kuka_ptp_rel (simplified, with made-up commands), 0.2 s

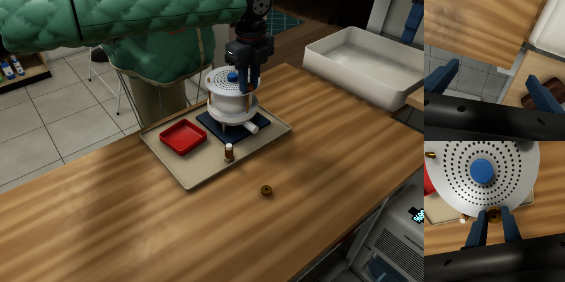R joints -58 132 73 121 -68 86 -104, 624 -164 167, 0 0 -100, 11 99 0, 23. L joints 119 21 -102 71 116 -98 49, 886 55 322, 0 0 -100, 0 100 0, 110. Torso joints 476. Camera 1071 -658 604, -56 46 -69, 67 75 -5

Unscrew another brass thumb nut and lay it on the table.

R: PTP_REL {A1 -1.88, A2 -0.31, A3 2.39, A4 -0.09, A5 -0.58, A6 1.45, A7 -23.35}
R: GRIP(12.7)
L: PTP_REL {A1 0.06, A2 -0.05, A3 0.02, A4 -0.11, A5 0.04, A6 -0.09, A7 -0.04}
SET_torso({t1 -1.4})
